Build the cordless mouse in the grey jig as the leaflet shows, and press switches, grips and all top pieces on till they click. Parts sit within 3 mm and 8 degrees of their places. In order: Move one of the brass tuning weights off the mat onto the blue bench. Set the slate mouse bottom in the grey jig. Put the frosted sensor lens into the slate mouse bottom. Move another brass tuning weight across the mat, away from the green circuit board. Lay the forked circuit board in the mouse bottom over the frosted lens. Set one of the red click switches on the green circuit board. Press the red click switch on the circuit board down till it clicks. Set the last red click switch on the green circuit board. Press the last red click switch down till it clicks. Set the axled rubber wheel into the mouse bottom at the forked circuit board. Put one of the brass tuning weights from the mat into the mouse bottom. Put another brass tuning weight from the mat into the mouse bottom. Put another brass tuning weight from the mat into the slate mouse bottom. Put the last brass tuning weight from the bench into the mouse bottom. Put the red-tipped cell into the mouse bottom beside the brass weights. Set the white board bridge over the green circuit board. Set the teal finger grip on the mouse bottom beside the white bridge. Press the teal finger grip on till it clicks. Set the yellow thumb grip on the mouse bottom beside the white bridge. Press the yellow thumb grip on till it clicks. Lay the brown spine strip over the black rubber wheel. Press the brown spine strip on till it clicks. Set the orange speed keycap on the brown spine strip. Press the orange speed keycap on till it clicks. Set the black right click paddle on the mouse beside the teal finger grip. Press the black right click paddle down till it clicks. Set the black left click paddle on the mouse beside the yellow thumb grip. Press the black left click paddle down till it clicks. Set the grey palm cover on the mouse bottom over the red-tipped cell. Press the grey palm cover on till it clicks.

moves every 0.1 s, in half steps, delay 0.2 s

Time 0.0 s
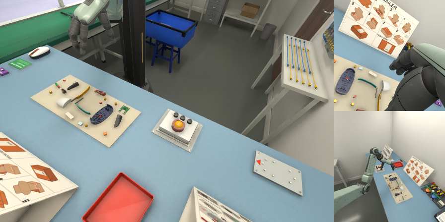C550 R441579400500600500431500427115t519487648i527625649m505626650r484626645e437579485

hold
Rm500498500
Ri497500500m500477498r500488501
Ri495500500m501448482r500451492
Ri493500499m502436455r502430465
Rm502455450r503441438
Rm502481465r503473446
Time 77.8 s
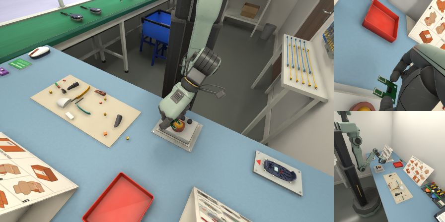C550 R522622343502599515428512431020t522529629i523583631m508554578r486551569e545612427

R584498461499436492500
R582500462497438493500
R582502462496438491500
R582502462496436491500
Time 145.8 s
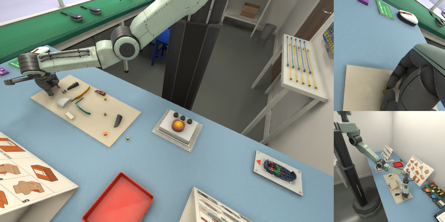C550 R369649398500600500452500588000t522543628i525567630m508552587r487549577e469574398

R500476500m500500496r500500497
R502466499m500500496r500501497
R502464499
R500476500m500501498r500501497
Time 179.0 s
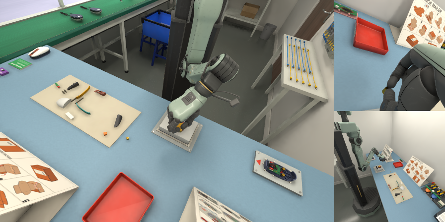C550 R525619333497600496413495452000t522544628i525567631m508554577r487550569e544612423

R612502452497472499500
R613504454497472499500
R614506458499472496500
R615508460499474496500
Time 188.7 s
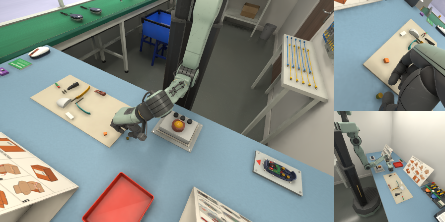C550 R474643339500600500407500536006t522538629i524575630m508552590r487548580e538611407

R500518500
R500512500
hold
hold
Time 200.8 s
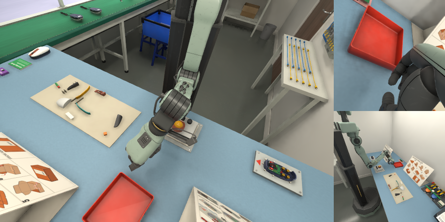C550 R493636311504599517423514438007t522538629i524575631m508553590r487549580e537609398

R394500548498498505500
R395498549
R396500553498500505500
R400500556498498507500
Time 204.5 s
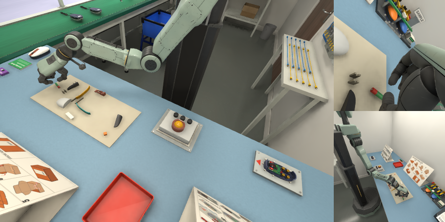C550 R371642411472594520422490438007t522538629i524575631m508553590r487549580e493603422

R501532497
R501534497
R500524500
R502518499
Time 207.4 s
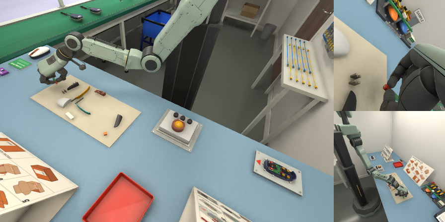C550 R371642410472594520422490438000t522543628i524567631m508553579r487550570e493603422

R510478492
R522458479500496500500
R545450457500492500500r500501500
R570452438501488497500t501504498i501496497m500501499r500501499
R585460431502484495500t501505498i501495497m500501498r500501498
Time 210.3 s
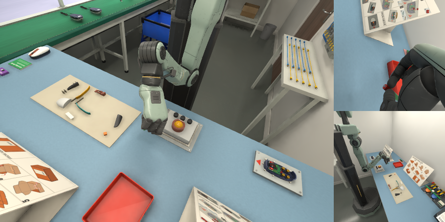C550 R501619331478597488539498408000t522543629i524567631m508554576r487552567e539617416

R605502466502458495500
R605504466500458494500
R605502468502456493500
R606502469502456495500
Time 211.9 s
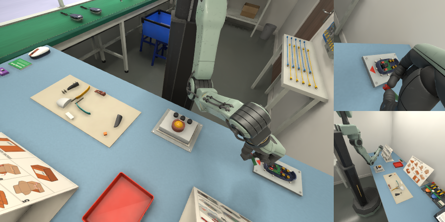C550 R594623309507599487598495518000t522543629i524567631m508554576r487552567e550608380

R601516489503450497500
R591518490504454499500
R579520493502458499500
R569522495501462497500
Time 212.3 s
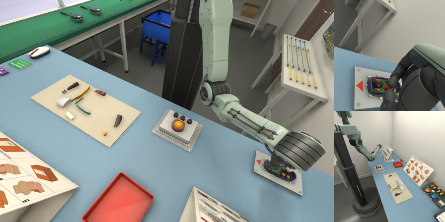C550 R617626306512599494584493553000t522543629i524567631m508554576r487552567e562599366

R559526496501470497500
R550528496500474500500
R546530497500474500500
R533536498499482498500
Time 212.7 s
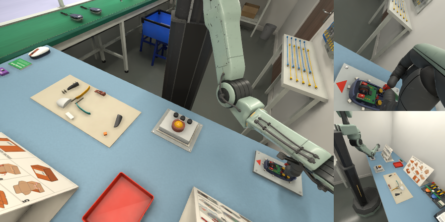C550 R633632305514599500565491575000t522543629i524567631m508554576r487552567e574588357

R513546499
R501534502500498500500
R498512501
Rt501507496
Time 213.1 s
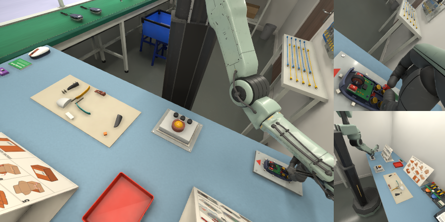C550 R640640305514599502555491583000t522543629i524567631m508554576r487552567e580580352

Rt500505498i501495498
R500500500t500503498i501496498
R500504500m500499501r500499501
R500508500m500499502r500499502
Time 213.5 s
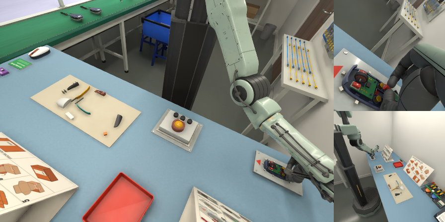C550 R640642305513599502554491583000t522543629i524567631m508554576r487552567e581580351

R499510498498502501500
R499510498
R500508500500500500500
R502506499
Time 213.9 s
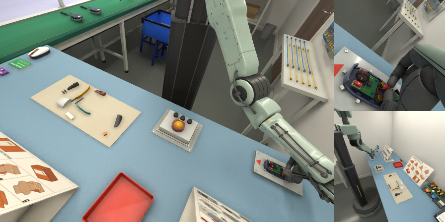C550 R640643305513599502555491583000t522543628i525567631m508553577r487551569e581580351

hold
hold
hold
hold
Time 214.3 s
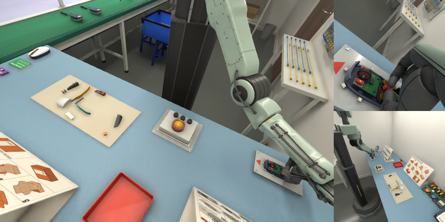C550 R640645305513599502555491583000t522543628i525567631m508553578r487551569e581579351

Rt500502499i500498499
Rt500501500i500499500
Rt500499500i500501500
hold
Rt500498500i500503500m500500501r500500501
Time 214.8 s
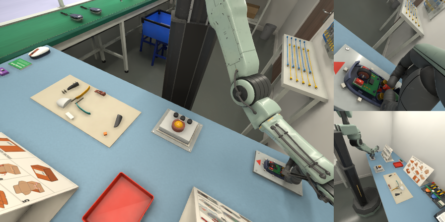C550 R640645305513599502555491583000t522543628i525567631m508553578r487551569e581579351

Rt500496500i499505500m500499506r500498505
Rt500498500m500499508r500499506
Rm500500507r500499506
Rt501500500m500500505r500499505
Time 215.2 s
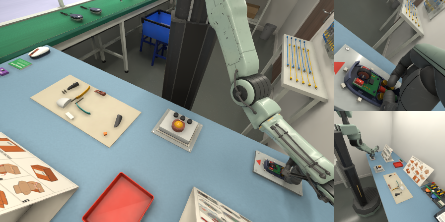C550 R640645305513599502555491583002t522540628i524571631m508552582r487550572e581579351

R500496500r500499504
R500486500m500500503
R500472500
R500466500
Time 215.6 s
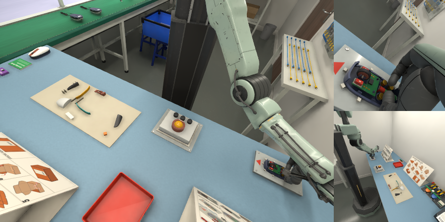C550 R640644305513599502555491583003t522540628i524573631m508552588r487548579e581579351

R501480502
R499496503
hold
hold
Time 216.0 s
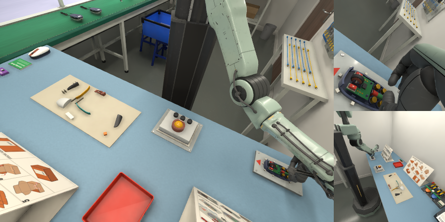C550 R640639305513599501555491583004t522540628i524573631m508552589r487548579e581580352

R486480503500508500500t500498500i500502499
R471464507501518502500t500494500i500506499
R457466510501526502500t500491501i499509500
R449476513500530500500t500490501i499510500
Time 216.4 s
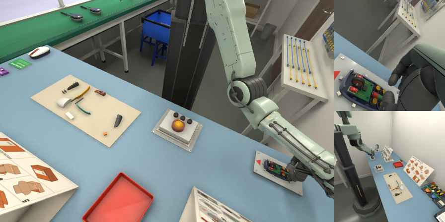C550 R638636305513599501559492581005t522539628i524574631m508552590r487548579e579582353

R444480517500532500500t499489501i498510500
R440482517503534501500t499491500i498508500
R433484520503538501500
R424484521501544502500
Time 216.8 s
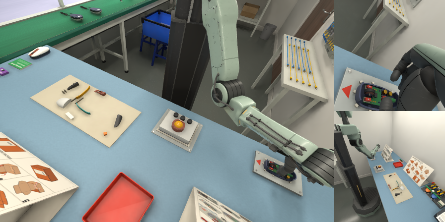C550 R626631308512599498576492565024t522526629i522587631m508552590r487548579e570594362

R415486524501550502500
R407486525503554501500
R403488527503558501500
R402490525503558501500
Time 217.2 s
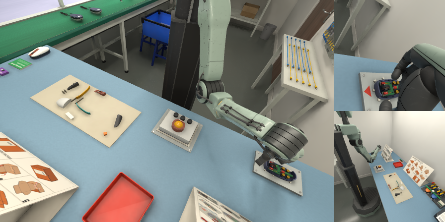C550 R609627313510599494593492535029t521522629i522590631m508552590r487549579e558605375

R403492527503558501500
R402492525501558504500
R402494525501558504500
R402494525503558501500
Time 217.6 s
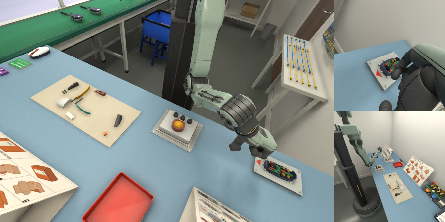C550 R587625318507599492599492491029t521522629i522590631m508552590r487548579e548613392

R401496526503558501500
R401496526503558503500
R402498525503560503500
R402498523501560504500
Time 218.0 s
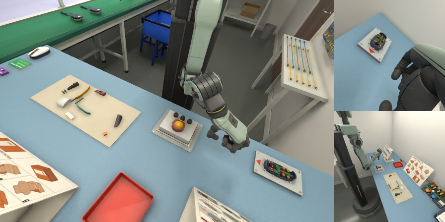C550 R565623324503600491586493449029t521522629i522590631m508552590r487548579e543616408

R402498525501558504500
R401498526503558501500
R400500524503558501500
R402500523503558501500
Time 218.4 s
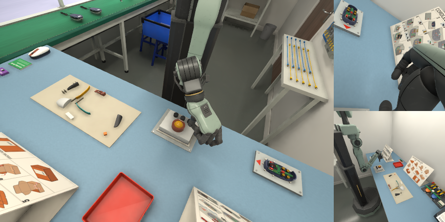C550 R544622329499600492555494417030t521522629i522590631m508552590r487548579e544617421

R402502523503560501500
R400502524501560504500
R401502526503558503500
R400502524503558501500
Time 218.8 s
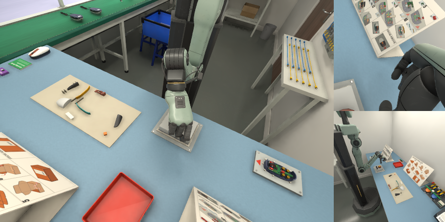C550 R522622334497600495513495401030t521522629i522590631m508552590r487548579e547617427

R399502522501558502500
R398504525501560502500
R401504526503560501500
R400506524503558501500
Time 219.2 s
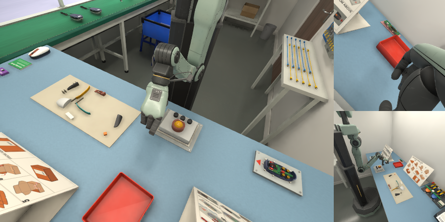C550 R503623339496600497475496403030t521522629i522590631m508552590r487548579e549617427

R397506523503558501500
R398506525501560502500
R400508524501560502500
R400508524502558499500
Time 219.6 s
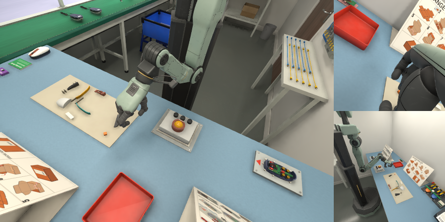C550 R478624345497600500431498427030t521522629i522590631m508552590r487549579e545617423

R400508524500558500500
R398510525501560502500
R398512525501560502500
R400512524501558502500
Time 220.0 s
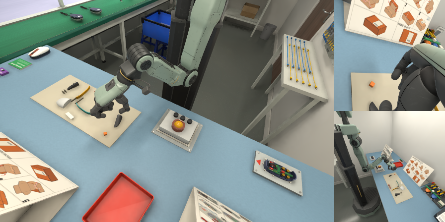C550 R456626351499600500407499464030t521522629i522590631m508552590r487548579e537617415

R401514526501558502500
R400518524500558500500
R400520524500558500500
R402524523501558502500
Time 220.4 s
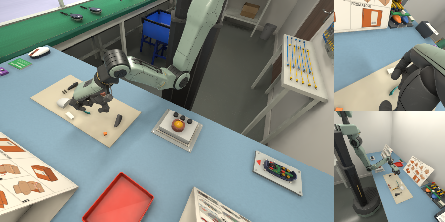C550 R435629356500600500400500508030t521522629i522590631m508552590r487549579e526614406

R406530524501556502500
R412534523501550502500
R432538518501540502500
R455540511501526502500
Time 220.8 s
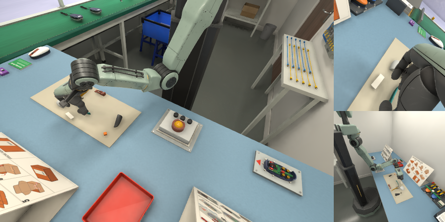C550 R414635361501600500413501549030t521522629i522590631m508552590r487549579e510608397

R478530504501512502500
R494512500
hold
hold
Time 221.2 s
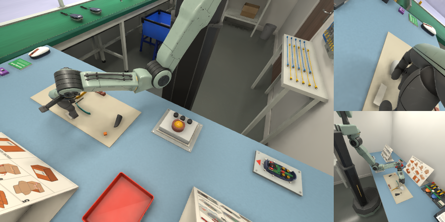C550 R405642364501600500422500563030t521522629i522590631m508552590r487549579e502604394

R500516500
R498532501
R500532500500502500500
R500524500
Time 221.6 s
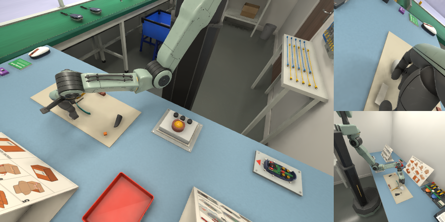C550 R405645364500600500422500563030t521522629i522590631m508552590r487549579e502604394

R500518500
R500510500
R500504500
hold
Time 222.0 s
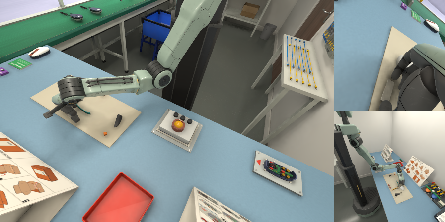C550 R405649364500600500423500563030t521522629i522590631m508552590r487549579e503604394

hold
Rt500502500i500499500
Rt501505500i501495500
hold
Ri501496500
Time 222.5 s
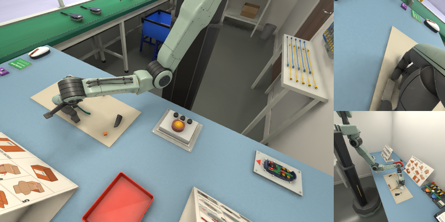C550 R405650364500600500422500563029t521523629i522590631m508552590r487549579e503604394

Rt500500499i500499499
Rt500502499i500497499m500500498r500500499
Rt500503499i500496499m500499496r500500496
Rt500504499
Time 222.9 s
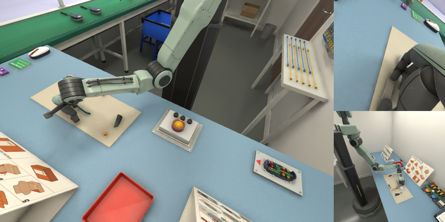C550 R405650364500600500422500563024t522525629i523586630m508552590r487549579e503604394

R501496502m500500496r500500496
R501488502m500500496r500500497
R500478500m500500496r500500497
R499466498i501495498m500500496r500501497
